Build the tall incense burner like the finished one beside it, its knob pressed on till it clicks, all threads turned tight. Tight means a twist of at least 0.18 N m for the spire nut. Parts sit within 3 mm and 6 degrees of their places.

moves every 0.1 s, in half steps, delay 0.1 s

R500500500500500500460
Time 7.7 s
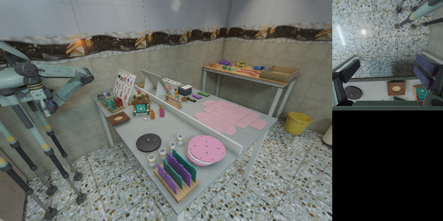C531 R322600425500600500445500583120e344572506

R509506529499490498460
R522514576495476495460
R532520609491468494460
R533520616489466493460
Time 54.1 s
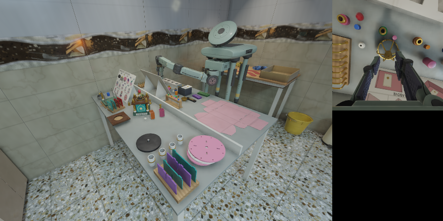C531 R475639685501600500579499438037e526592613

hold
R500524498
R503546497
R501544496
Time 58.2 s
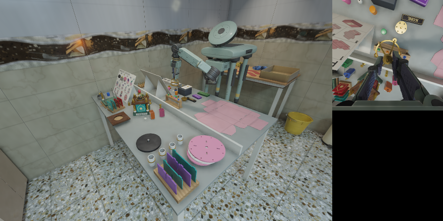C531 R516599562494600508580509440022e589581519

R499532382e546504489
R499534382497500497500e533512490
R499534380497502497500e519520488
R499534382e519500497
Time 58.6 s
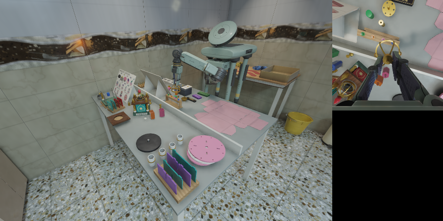C531 R516605536496600506580507440022e598583515

R498532384496500499500e516496500
R499530382494500499500
R497532382
R497534382496500499500
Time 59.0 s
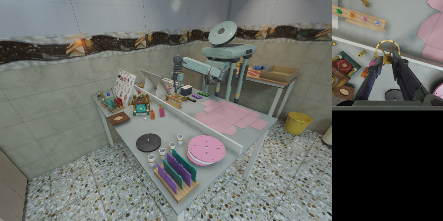C531 R516612510498600505579505439022e601585514

R497534382494500499500
R496536384
R496546400494502499500
R497562421
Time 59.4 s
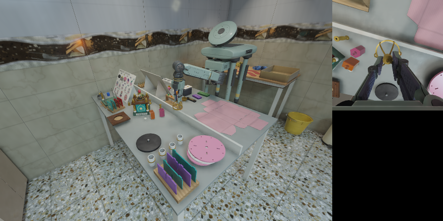C531 R516620485499600503579503439022e596590514

R496584450496500499500
R498596477
R498590493
R498568500
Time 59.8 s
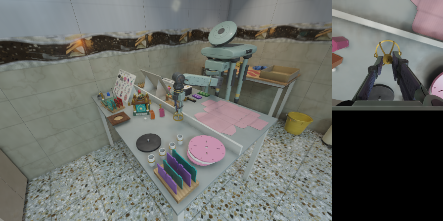C531 R516637473500600501579501439022e594598511

R498542501
R498520500
R500506500
hold
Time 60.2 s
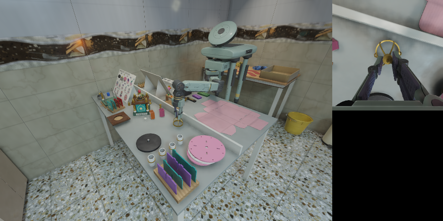C531 R515647473500600501579501439022e596603510

hold
hold
R500500502500500500514
hold
hold
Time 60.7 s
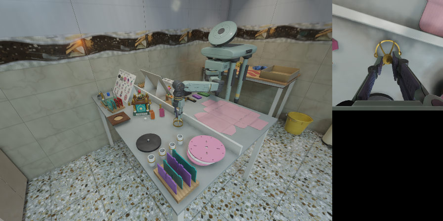C531 R515648473500600501579501439023e596603510

hold
hold
hold
R500474502
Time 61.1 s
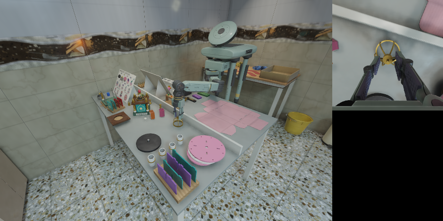C531 R515648473500600501579501439037e596603510

R500430506
R500410525500504500500
R500428549500508500500
R499456578500512500500
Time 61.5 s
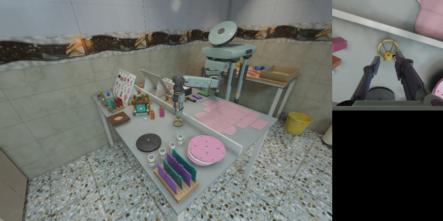C531 R515636475500600501578501438037e595597511

R499478603500514500500
R497490617500516500500
R499496619502516499500
R498496621502516499500
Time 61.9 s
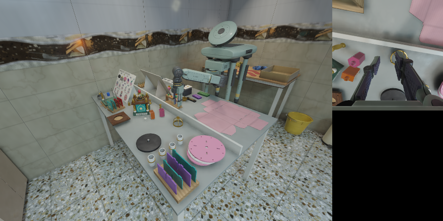C531 R515629495499600500572500430037e601594511

R498496621502516499500
R498496623502516500500
R498496621502516500500
R499496619502516499500
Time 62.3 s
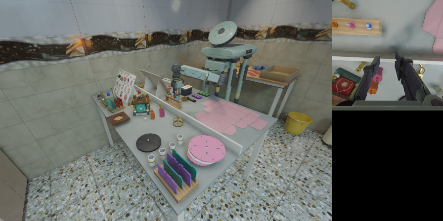C531 R515628518500600500564500423037e602592512

R498496621502518499500
R498496623502518500500
R496496621502516500500
R496494623502516500500
